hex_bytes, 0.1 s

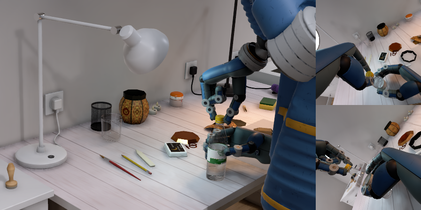R 245 671 1585, -74 -1 -67, -67 0 74, 54, tips 27 35 198, 37 115 200, 7 115 200, -21 113 194. L 233 557 1577, 0 100 1, 85 1 -53, 10, tips 28 -50 198, 29 -100 200, 11 -72 101, -19 -69 90. Camera 1528, 2 32 95, 100 -6 0

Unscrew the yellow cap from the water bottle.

800800800800800800BF98008008008008008008008008008008008007FF80C7F28048065D5FFF800800800800800800800800800800800800
